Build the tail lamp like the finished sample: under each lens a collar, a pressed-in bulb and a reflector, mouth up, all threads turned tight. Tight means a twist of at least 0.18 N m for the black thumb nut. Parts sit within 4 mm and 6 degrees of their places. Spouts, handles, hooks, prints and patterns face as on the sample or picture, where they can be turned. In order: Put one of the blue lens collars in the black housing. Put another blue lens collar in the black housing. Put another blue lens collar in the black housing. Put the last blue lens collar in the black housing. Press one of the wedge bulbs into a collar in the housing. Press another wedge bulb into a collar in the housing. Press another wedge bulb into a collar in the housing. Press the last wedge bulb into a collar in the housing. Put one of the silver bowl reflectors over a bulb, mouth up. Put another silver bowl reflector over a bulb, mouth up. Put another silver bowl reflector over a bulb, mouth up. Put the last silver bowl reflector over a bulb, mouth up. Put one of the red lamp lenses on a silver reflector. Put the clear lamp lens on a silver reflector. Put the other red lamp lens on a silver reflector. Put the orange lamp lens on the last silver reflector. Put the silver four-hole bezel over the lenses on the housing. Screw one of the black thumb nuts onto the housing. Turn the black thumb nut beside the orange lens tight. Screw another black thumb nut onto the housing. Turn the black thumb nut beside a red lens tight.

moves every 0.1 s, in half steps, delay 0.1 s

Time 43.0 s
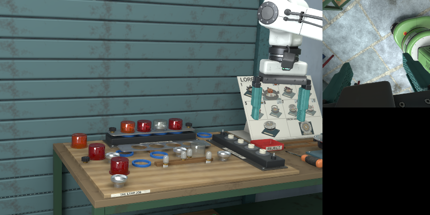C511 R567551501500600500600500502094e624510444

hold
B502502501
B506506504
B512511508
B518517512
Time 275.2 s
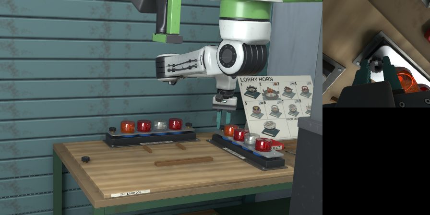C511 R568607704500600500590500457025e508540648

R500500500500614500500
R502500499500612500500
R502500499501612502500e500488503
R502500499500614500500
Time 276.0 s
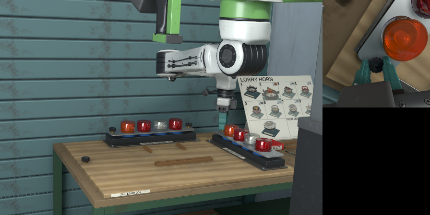C511 R568607704500600500449500414025e509536649

R502500499500614500500
R502500499500612500500
R502500499500608500500e501492502
R500500500500598500500
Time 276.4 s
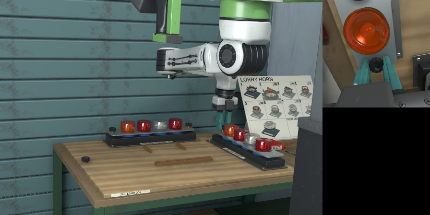C511 R568607704500600500402500480025e509534649

R499500498500562500500
hold
R500500500500508500500
hold
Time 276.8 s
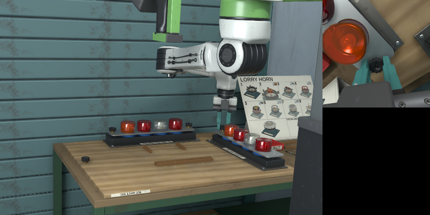C511 R568607704500600500401500515026e509534649

hold
R502500499500502500510
R500500500500502500508
hold
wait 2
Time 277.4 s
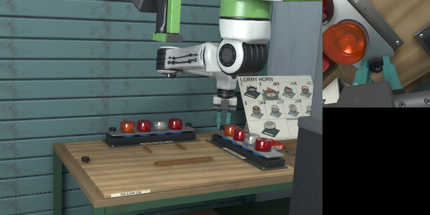C511 R568607704500600500401500516032e509534649

hold
hold
hold
R500486497
R500470497
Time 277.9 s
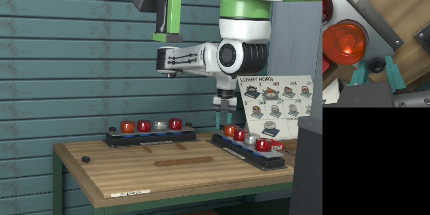C511 R568606704500600500401500517033e508533649

R495446497500498500500
R486432491500494500508e481460493
R459444472500482500500e458464476
R433470455500470500500e432476453
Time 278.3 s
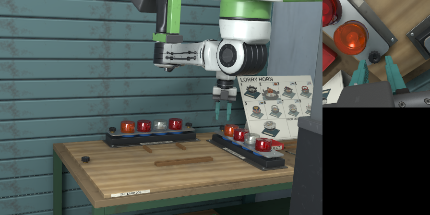C511 R562594700500600500400500507033e503526647

R420490445500464500500e426490440
R420498445500462500500e432500438
R421502447499462498500e432496432
R419506444497464500500
